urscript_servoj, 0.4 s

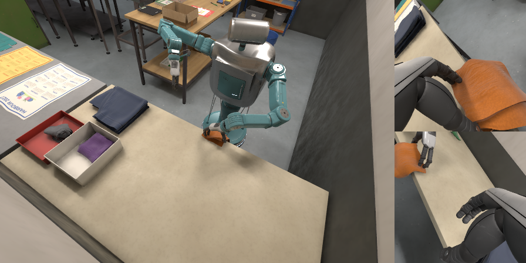R joints 146 70 -111 127 94 -60 26, 489 -230 971, 3 2 -100, 84 54 3, 60, tips 15 9 124, 21 85 125, 4 84 125. L joints 89 31 -65 79 93 -81 -44, 592 128 832, 0 13 -99, -5 99 13, 96, tips 16 12 123, 21 -96 126, 4 -106 125. Torso joints 157. Base. Camera 1210 332 1684, -55 -29 -79, -55 83 7
servoj([2.5436, 1.2159, -1.9454, 2.2090, 1.6417, -1.0389, 0.4561]) # right
rq_move(95) # right
set_thumb([0.015, 0.009, 0.124]) # right
set_index([0.021, 0.085, 0.125]) # right
set_middle([0.004, 0.084, 0.125]) # right
servoj([1.5540, 0.5394, -1.1280, 1.3733, 1.6181, -1.4135, -0.7699]) # left
rq_move(0) # left
set_thumb([0.016, 0.012, 0.123]) # left
set_index([0.021, -0.096, 0.126]) # left
set_middle([0.004, -0.106, 0.125]) # left
set_torso([0.157])
set_base([0.000, 0.000, 0.0000])

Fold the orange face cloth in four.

servoj([2.5430, 1.2125, -1.9451, 2.2061, 1.6426, -1.0384, 0.4562]) # right
set_thumb([0.016, 0.009, 0.124]) # right
set_middle([0.004, 0.085, 0.125]) # right
servoj([1.6220, 0.4675, -1.2024, 1.3396, 1.5362, -1.5012, -0.7002]) # left
rq_move(14) # left
set_thumb([0.015, 0.010, 0.124]) # left
set_index([0.021, -0.087, 0.128]) # left
set_middle([0.004, -0.104, 0.126]) # left
